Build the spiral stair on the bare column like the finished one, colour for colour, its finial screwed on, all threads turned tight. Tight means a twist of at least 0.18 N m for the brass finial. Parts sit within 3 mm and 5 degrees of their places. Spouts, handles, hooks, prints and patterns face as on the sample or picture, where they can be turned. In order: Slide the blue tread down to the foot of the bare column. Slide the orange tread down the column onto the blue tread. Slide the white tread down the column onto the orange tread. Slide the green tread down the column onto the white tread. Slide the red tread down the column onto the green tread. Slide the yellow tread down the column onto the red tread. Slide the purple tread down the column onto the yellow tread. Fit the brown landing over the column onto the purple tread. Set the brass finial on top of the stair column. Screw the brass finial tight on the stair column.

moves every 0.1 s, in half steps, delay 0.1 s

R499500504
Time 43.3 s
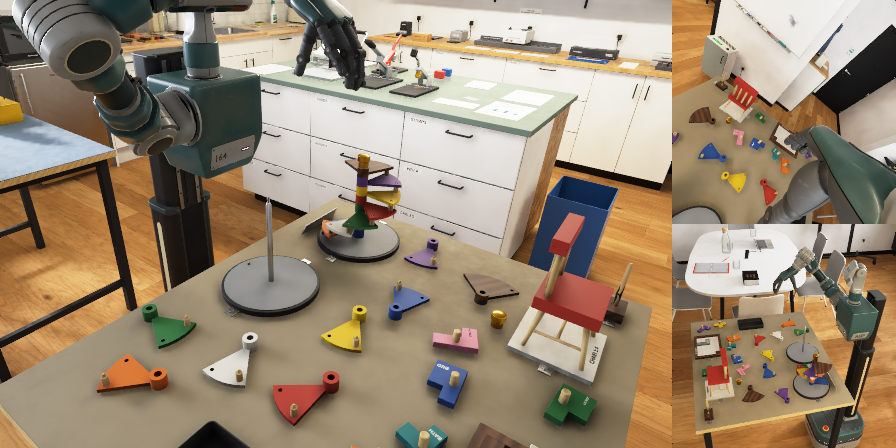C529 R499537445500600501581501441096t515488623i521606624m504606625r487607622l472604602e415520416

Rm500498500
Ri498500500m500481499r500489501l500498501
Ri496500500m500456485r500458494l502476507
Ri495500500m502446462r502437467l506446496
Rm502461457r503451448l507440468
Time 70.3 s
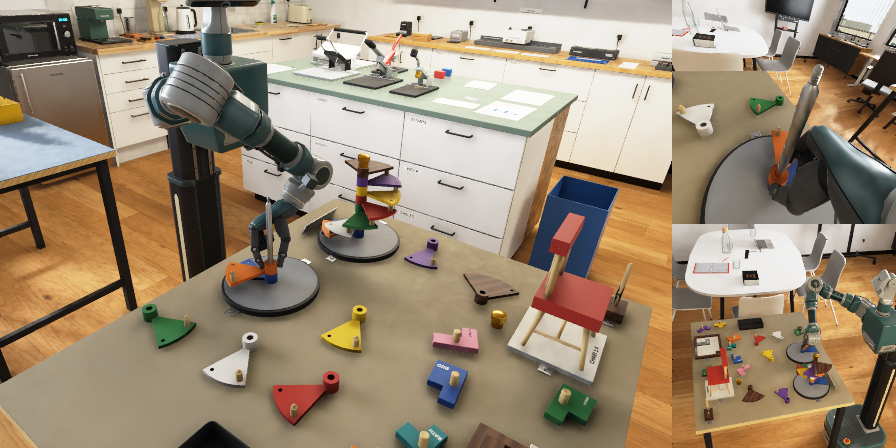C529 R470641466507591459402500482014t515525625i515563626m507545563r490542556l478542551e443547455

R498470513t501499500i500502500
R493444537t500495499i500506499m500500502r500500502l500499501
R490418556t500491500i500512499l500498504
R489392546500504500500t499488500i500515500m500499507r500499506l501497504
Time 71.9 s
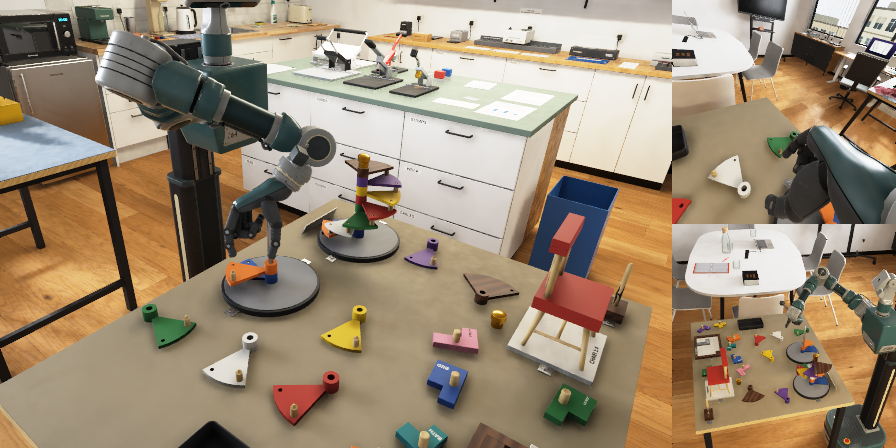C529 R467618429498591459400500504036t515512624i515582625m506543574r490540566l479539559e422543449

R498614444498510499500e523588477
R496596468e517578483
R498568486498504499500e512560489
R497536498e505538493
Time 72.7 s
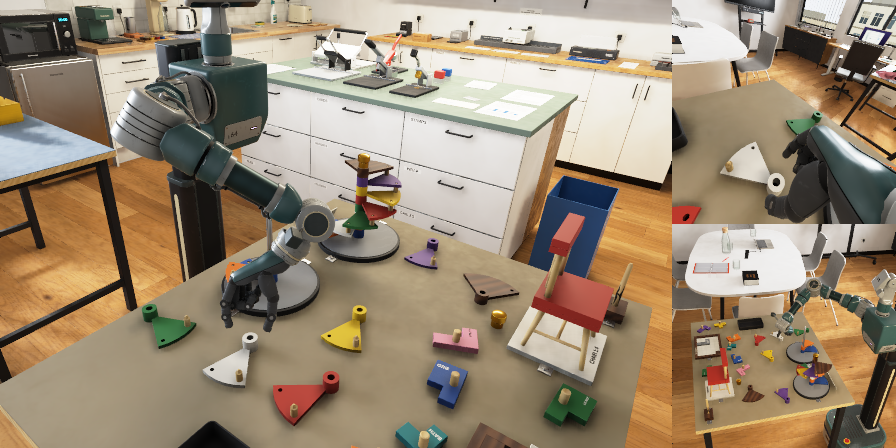C529 R467642418496591459401500511036t515512624i515582625m506543574r490540566l479539559e425559445

R503532502t500505500i500495500
R503542502i500495500
R503536502t500504500i500495500
R500522503t500504500i500495500
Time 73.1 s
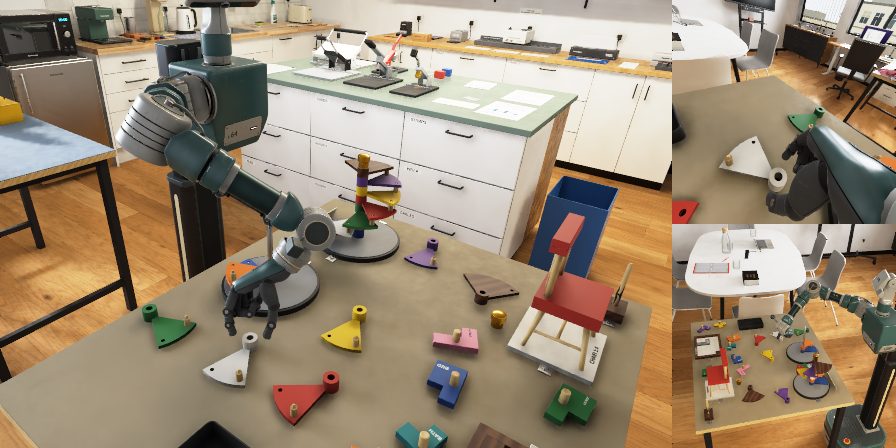C529 R467649418496591459401500511029t515516624i515577625m506543574r490540566l479539559e428563446

Rt500504500i500495500
R498500503t500504500i500495500
Rt500504500i500495500
Rt500504500i500495500
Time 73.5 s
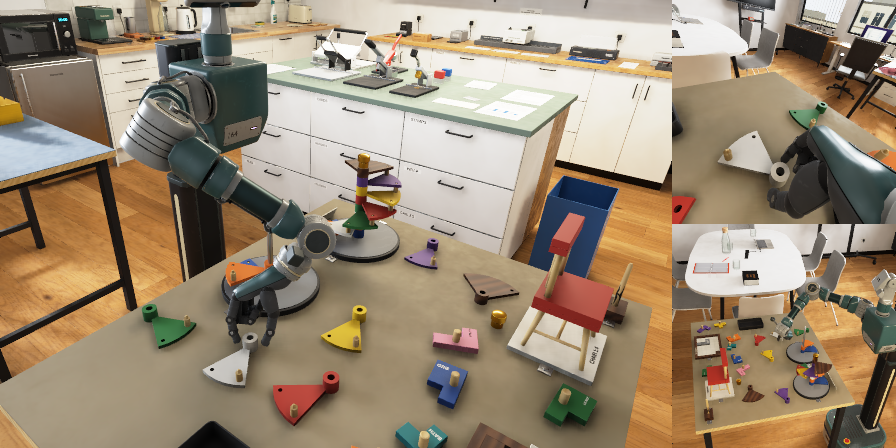C529 R467651418496591459401500511021t515521624i515571626m506543574r490540566l479539559e428564446

R500498503t500504500i500494500
Rt500504500i500494500
Rt500505500i500494500
Rt500505500i500500499
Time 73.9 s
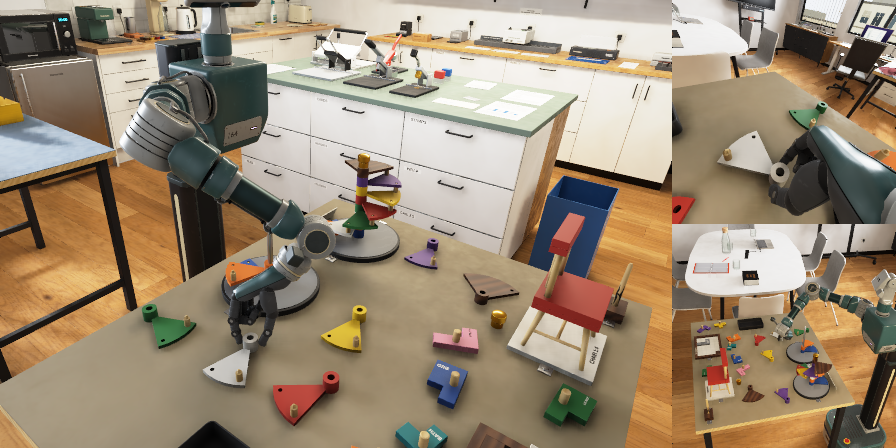C529 R467651418496591459401500511014t515525625i515565626m506543574r490540566l479539559e428564446

Rt500507498i501491497
Rt502521493i504477491m500500497r500500498l500500498
Rt504533486i507465484r500500497
Rt504537483i507463481m500500497r500500497l501500497
Rm500500497r500500497
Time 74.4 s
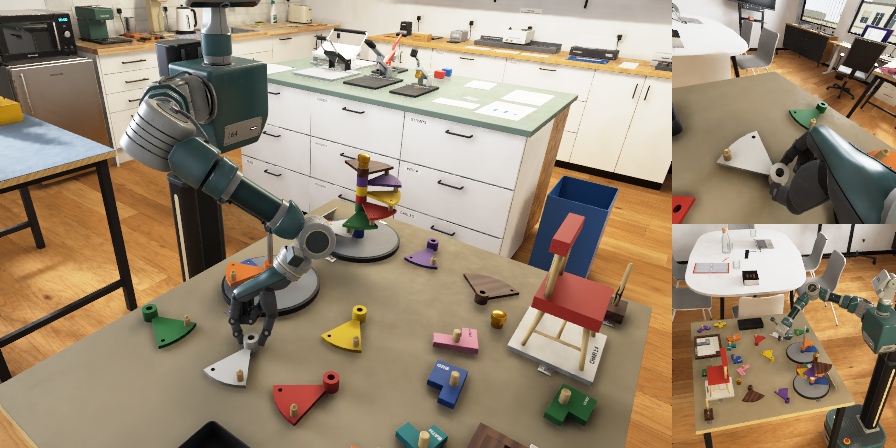C529 R467651418496591459401500511010t516528624i515562625m507543572r490540564l479539558e428564446

Rm500500497r500500497l501501498
Rt504536484m500500497r500500497l501500498
Rm500500497r500500497l500500498
hold
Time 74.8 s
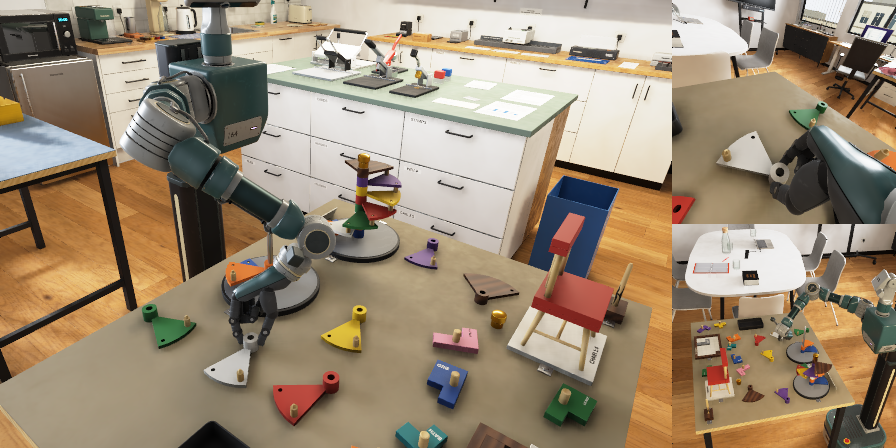C529 R467651418496591459401500511010t515528624i516563625m507544567r490540559l479540554e428564446

Rm500500497r500501497l500500498
hold
Rm500500497l500501498
R499494502
R499478502m500501498r500501499l500501499
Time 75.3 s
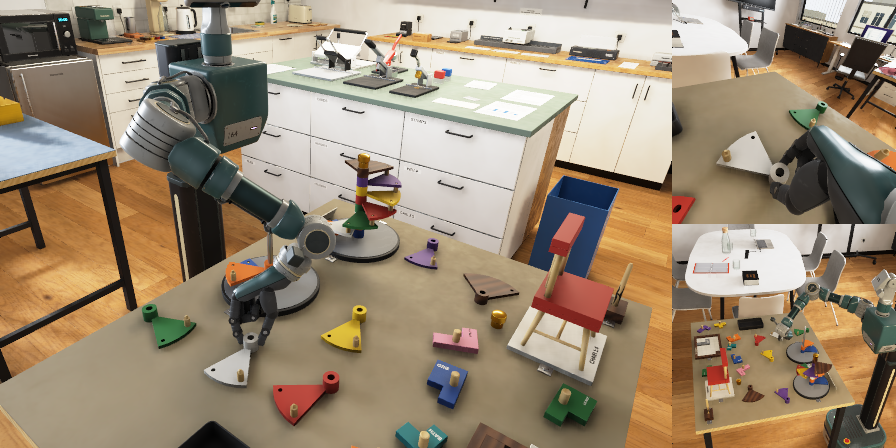C529 R467651418496591459401500511010t515528624i516563625m507544564r490541557l478540552e428564446

R498458506500502500500
R501428520500506500500
R503402537500508500500r499502499l500501500
R504386549500512500500
